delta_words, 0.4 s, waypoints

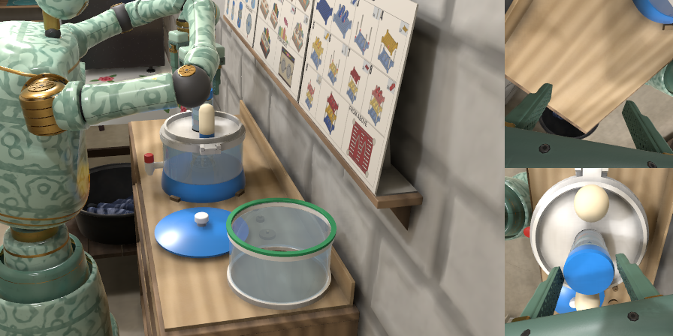R -121 568 1625, -1 100 0, 89 0 46, 67. L -184 599 1922, 0 100 0, -74 0 -67, 90. Base. Camera 848, 1 44 90, 100 -2 0

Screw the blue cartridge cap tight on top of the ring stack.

R right 1 tipaway 0 close 8 L up 1 tipaway 0 B500500500
